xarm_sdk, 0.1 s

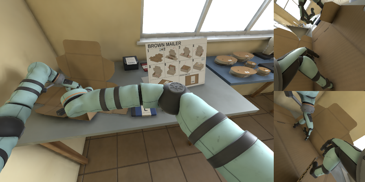R 552 201 72, 27 5 -96, 95 16 28, 27, tips 13 12 90, 13 67 91, 5 37 63. L 651 329 12, 9 -1 -100, -11 99 -2, 58, tips 11 10 102, 13 -83 105, 5 -37 62. Base. Head -3 30. Camera 216 -5 455, 71 -4 -70, -5 -100 1
right.set_servo_cartesian([551.8, 201.1, 71.5, 163.9, -0.3, 99.7])
right.set_gripper_position(289)
right.move_thumb(13.4, 11.7, 90.3)
right.move_index(13.3, 66.9, 91.1)
right.move_middle(4.6, 36.5, 62.5)
left.set_servo_cartesian([650.9, 328.7, 12.1, -178.7, 4.9, -173.5])
left.set_gripper_position(610)
left.move_thumb(11.2, 10.4, 102.1)
left.move_index(12.9, -83.1, 105.1)
left.move_middle(4.8, -36.9, 62.4)
base.move(0.0, 0.0, 0.0)
head.move(-3.0, 29.8)

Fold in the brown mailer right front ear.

right.set_servo_cartesian([553.9, 202.3, 69.5, 164.1, -0.2, 99.7])
right.move_thumb(15.3, 11.7, 90.3)
right.move_index(13.1, 66.2, 91.2)
right.move_middle(4.6, 36.2, 62.5)
left.set_servo_cartesian([650.3, 330.2, -6.0, -179.3, 4.2, -173.5])
left.set_gripper_position(451)
left.move_thumb(17.1, 4.3, 103.6)
left.move_index(15.3, -74.3, 107.4)
left.move_middle(4.8, -36.1, 63.2)
base.move(0.0, 0.1, 0.0)
head.move(-3.1, 29.8)
